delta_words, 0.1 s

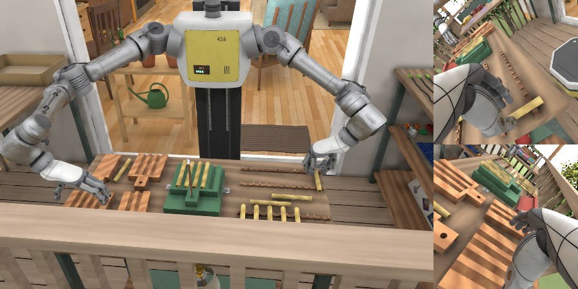R -422 695 728, 4 100 0, 99 -4 -11, 104, tips 7 -26 125, 25 129 124, 7 129 125, -11 130 121. L 315 706 846, 0 100 0, 99 0 -11, 23, tips 15 -31 134, 26 -70 135, 7 -70 135, -11 -44 71. Base. Camera 1574, -1 57 82, 100 3 0

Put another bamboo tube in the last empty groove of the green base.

R right 0t500500500i500500500m500500500r500500500 L down 7 close 1t500500500i500501500m500500500r500500500 B500500500
